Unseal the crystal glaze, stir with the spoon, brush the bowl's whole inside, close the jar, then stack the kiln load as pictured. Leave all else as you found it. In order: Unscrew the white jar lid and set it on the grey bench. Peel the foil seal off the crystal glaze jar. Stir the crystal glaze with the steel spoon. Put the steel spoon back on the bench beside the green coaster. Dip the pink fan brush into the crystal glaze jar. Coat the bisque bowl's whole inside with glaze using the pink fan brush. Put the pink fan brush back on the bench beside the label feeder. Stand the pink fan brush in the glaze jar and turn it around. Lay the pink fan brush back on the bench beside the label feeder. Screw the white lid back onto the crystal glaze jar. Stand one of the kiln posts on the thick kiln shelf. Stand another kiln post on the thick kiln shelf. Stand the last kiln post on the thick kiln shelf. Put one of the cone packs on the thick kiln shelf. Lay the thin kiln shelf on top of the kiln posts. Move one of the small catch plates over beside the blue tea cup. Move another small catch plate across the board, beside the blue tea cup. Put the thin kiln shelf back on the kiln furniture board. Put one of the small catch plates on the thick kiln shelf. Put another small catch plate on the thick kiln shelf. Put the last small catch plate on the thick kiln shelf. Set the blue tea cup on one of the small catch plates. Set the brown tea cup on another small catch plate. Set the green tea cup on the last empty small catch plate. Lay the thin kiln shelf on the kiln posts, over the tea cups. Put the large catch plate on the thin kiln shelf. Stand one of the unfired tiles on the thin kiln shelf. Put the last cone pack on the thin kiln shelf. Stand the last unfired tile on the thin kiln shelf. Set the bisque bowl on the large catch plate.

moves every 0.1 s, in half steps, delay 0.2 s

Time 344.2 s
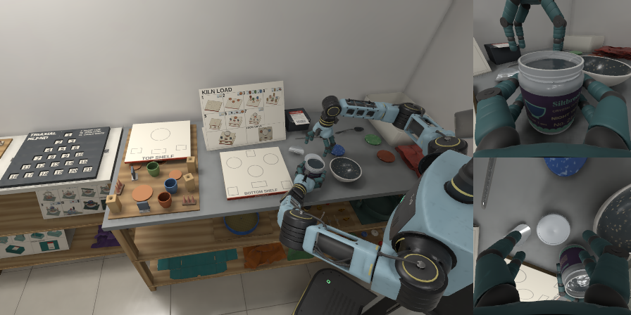C546 R597707467500600500570500429090t519447631i519553631m481553631r481447631e673656457 L588718440559509580581500441076t519545631i519452631m481452631r481545632e544664338

hold
hold
R501498499500500500500i500501500m500501500r500499500
Rt500496501i500504501m500504501r500496501
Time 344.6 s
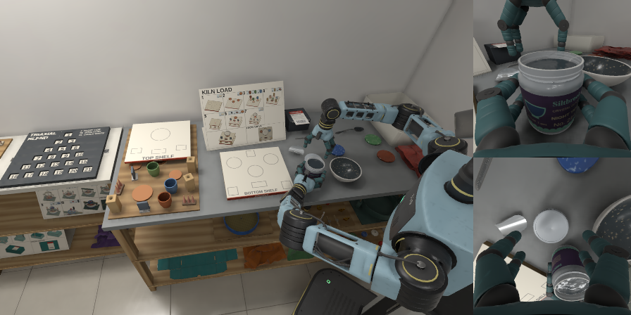C546 R597708466500600500575500433090t519447631i519553631m481553631r481447631e673656457 L588718440559509580581500441076t519545631i519452631m481452631r481545632e544664338

Rt500492501i500509501m500509501r500491501
Rt500490500i500511500m500511500r500489500
Rt500491499i500509499m500509499r500491499
hold
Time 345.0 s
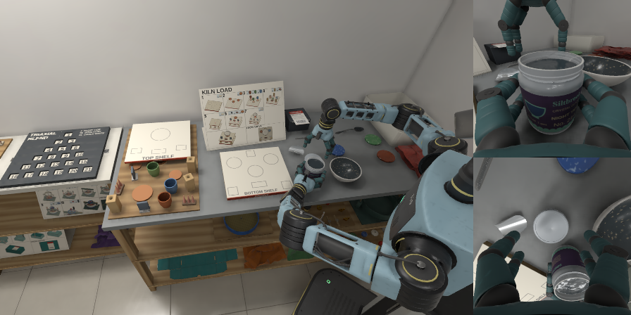C546 R597708466500600500575500433105t519439632i519561632m481560632r481440632e673656457 L588718440559509580581500441076t519545631i519452631m481452631r481545632e544664338

Rr500497500
hold
Ri500501500m500501500
R500506497500506500500t500513500i500488500m500488500r500512500
